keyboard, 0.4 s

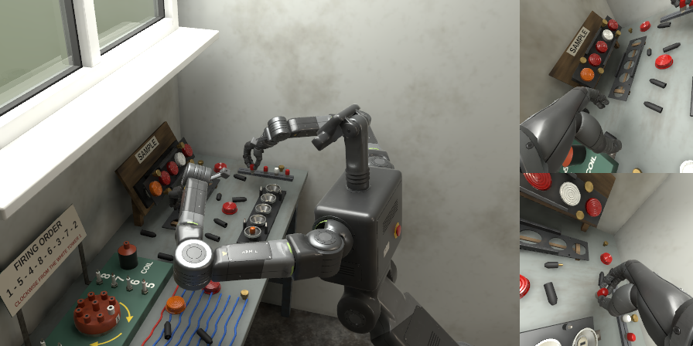R -4 1018 1782, -3 100 3, -69 -4 72, 10, tips 16 35 124, 23 61 125, 5 58 125, -10 42 56, -22 42 51. L -202 978 1398, 0 100 0, 53 0 -85, 74, tips 15 -2 124, 24 -91 125, 6 -91 125, -10 -40 66, -21 -39 60. Base. Camera 1132, 1 51 86, 100 -2 0

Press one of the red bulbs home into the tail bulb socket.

R> d15 s61 q16 j1 x10 thumb -1 -1 0 ring -1 1 0
